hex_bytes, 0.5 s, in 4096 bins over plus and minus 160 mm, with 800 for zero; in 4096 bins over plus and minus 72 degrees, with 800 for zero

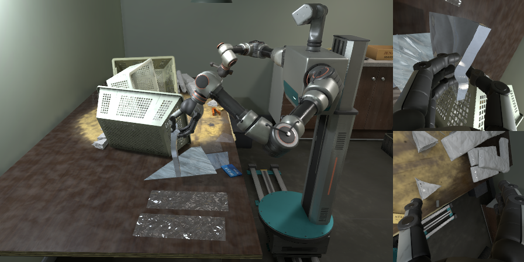R 153 500 1953, -21 72 66, 27 -61 75, 126, tips 0 -75 145, 23 74 147, 0 74 147, -23 74 147. L -68 488 1083, -51 86 -6, -85 -51 -10, 14, tips 0 19 144, 23 -7 145, 0 -13 145, -23 -5 144. Base. Camera 1429, 0 41 91, 100 -1 0

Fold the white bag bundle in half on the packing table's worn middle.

800800800800800800000800800800800800800800800800800800800800800800800800800FF4800800800800800800800800800800800800800800800
